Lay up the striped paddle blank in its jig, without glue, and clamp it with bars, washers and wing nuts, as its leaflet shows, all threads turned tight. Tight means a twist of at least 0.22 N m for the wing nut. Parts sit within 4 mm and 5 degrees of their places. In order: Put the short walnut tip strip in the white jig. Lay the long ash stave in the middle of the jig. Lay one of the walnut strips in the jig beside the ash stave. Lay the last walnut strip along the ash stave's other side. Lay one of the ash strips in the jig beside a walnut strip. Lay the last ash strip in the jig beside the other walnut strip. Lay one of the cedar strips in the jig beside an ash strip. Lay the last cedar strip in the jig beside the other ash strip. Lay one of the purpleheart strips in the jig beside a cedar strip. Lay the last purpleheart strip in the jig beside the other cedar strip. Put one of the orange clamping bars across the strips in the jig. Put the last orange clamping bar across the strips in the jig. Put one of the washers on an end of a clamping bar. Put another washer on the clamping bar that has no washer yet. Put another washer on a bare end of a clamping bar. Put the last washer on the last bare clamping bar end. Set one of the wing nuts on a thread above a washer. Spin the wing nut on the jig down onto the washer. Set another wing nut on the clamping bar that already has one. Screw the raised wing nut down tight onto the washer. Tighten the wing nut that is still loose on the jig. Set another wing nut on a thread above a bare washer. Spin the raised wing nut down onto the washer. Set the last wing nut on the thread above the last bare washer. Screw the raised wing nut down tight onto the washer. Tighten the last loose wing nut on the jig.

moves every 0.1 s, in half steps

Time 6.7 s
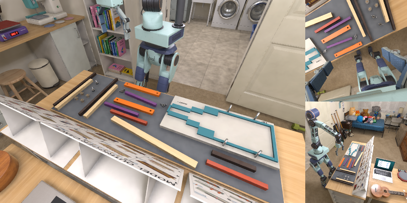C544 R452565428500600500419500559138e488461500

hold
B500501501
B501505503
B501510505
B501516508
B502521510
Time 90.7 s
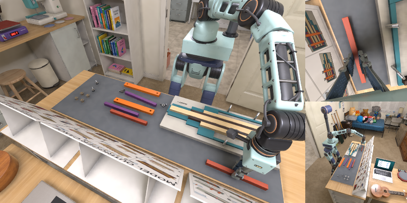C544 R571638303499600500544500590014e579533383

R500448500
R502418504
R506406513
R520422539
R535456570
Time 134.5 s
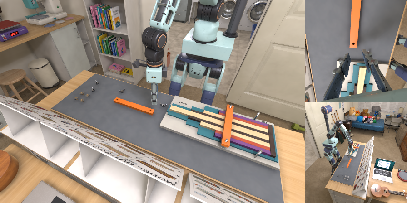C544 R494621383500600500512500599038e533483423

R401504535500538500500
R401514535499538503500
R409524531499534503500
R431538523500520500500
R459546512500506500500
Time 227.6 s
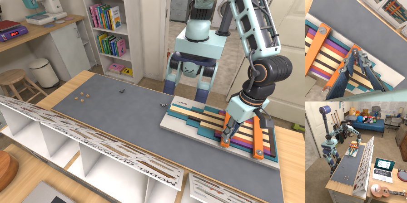C544 R568621331500600501409500458015e547500401

R510518493e499516489
R500512500e496506495
hold
hold
hold
R498502501
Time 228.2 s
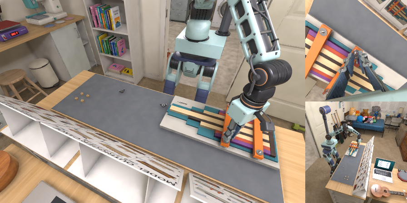C544 R568623331500600500409500458015e547502399

R498504501
R498506501
R500508500
R500508500
R500508500
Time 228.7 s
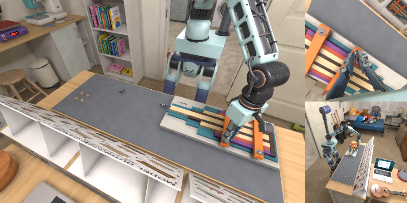C544 R568624331500600500409500458015e547503399

R500510500
R500510500501500502500
hold
R500502500500508500500
R500500500500546500500
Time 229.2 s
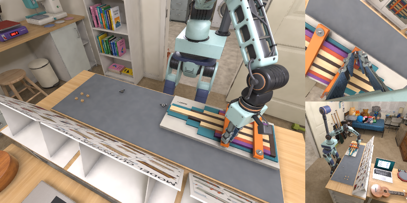C544 R568626331499600500409500460015e548504398

R500500500500586500500
R500500500500606500500
R500500500500608500500
R500500500500608500500
R500500500500602500500
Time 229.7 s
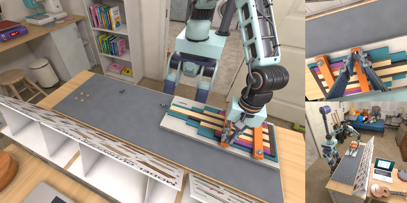C544 R568626331500600501412499548015e557502399

R500500500498564501500
R500500500498522501500
hold
hold
R500500500500500500510
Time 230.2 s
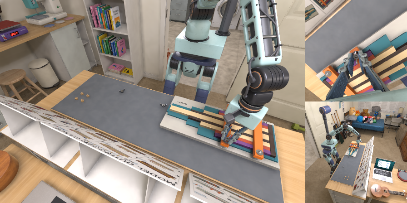C544 R568626331499600500430499571015e560502399

R500500500500500500508
hold
hold
R500492500
R500480500
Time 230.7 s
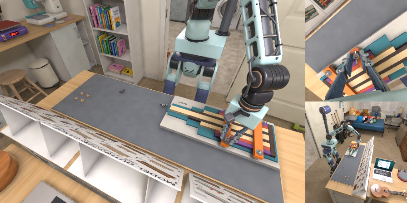C544 R568625331499600500430499571023e560502399

R500472500
R500474500
R500486500
R502494499
hold
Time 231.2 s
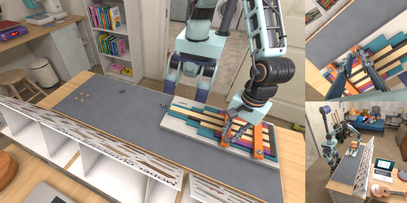C544 R568621331499600500430499571023e560499401

hold
hold
R508500490500500500476
R519502480
R524504476
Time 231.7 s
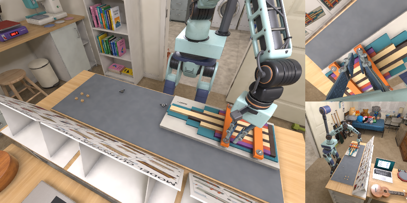C544 R571621328499600500430499571008e561500400

R521506479
R510510489
R498514496499498498500
R473512490499490498500
R449508486500482500500
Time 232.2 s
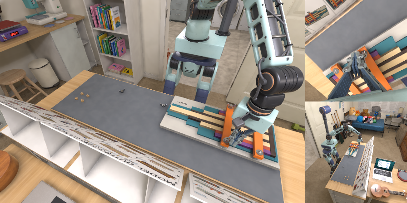C544 R569623324500600500426500567000e561505397

R442504507500480500500
R451502538500478500500
R475498560500478500500e471458529
R510498564500478500500e489458529
R542500549501478502500
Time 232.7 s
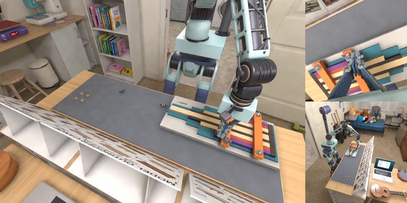C544 R563624336500600500414500551000e553498402

R563500526503478501500
R565500488502478499500
R554500459502476499500
R525500440500478500500
R489502434500478500500
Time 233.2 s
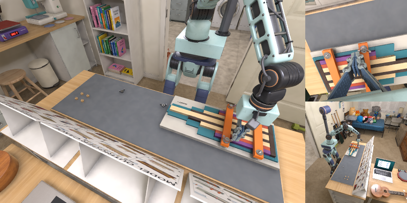C544 R574624329499600501405499532000e559502399

R457500450499478498500
R439502478499478498500
R434500515498478501500
R447500542498478501500
R480500562500478500500
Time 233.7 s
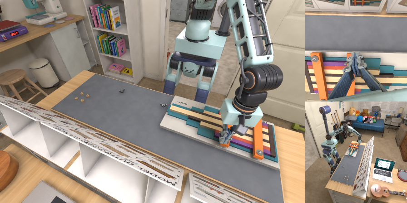C544 R561624329500600500401500512000e550503399

R512500565500478500500
R542500549501478502500
R562498520501478502500
R567502487502478499500
R553502458502478499500
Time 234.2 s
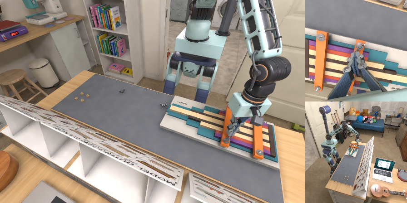C544 R573624335500600500400499491000e553498401

R517502437502478499500
R488500435499478498500
R456500457499478498500
R436500481498478501500
R433500513498478501500
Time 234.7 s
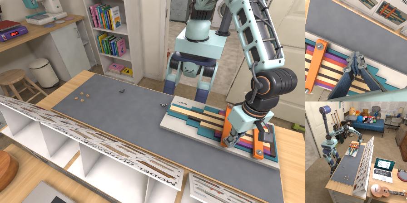C544 R565624324499600500404500471000e550508396

R452500544497478499500
R485500562498478501500
R515500566501478502500e492462526
R549500543502478499500
R564500519502478499500
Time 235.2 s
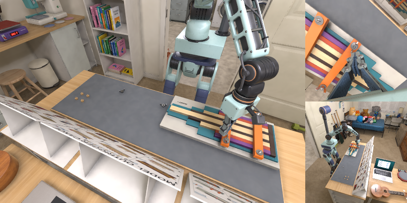C544 R567624337500600499412500452000e545499402

R563500484500476500500
R547500454501478502500
R517502437502478499500
R484502437500478500500
R450500455497478499500
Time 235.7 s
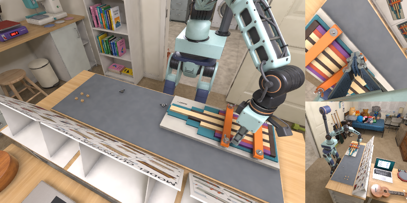C544 R572624325500600500425500434000e549508396

R433500480497478499500
R437500521500478500500
R453502551501478502500
R484500565499478503500
R520500561500478500500
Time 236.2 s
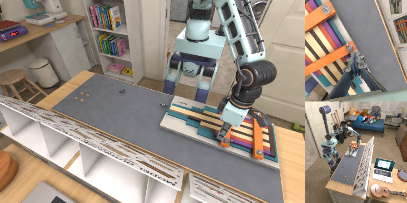C544 R562624333500600499440499420000e540503400

R549500543502478499500
R565500516503478501500
R556500478501478502500
R543500456502478499500
R522498466501486497500
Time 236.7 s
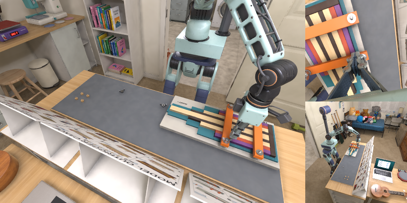C544 R574624332500600500457500410000e545504399

R504494489
R500484504
R501476506
R499484503
hold
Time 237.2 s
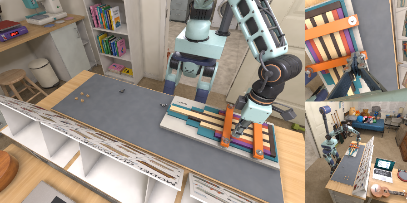C544 R574621332500600500457500410000e545503400

hold
hold
R501500502500500500525
hold
hold
hold
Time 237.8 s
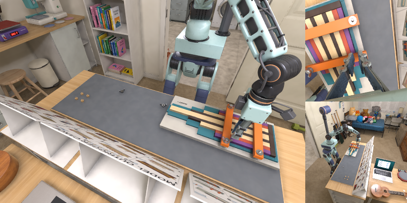C544 R574621332500600500457500410020e545503400

hold
hold
R492500497500498500500
R477500493501496502500
R467502491501494502500
